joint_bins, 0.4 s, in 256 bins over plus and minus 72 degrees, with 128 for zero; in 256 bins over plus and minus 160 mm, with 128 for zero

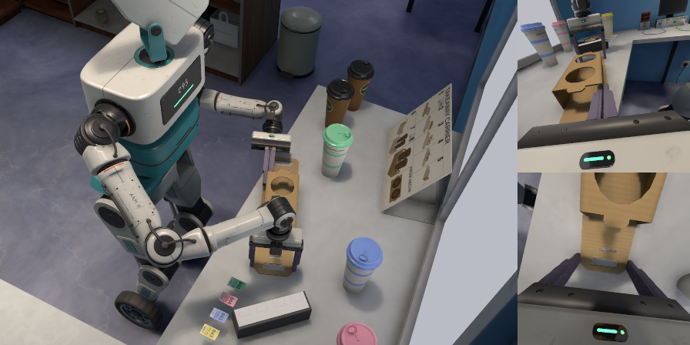R joints 60 28 -71 83 -116 91 -58, 503 -148 13, 0 0 -100, 95 32 0, 111. L joints -15 8 12 107 -98 82 -83, 367 108 32, 31 -90 -31, -95 -33 0, 2. Torso joints 386. Base. Camera 722 -887 1334, -23 60 -77, 91 42 5

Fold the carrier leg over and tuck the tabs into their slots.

128 128 128 128 128 128 128 201 129 128 128 128 128 128 129 0 128 128 128 128
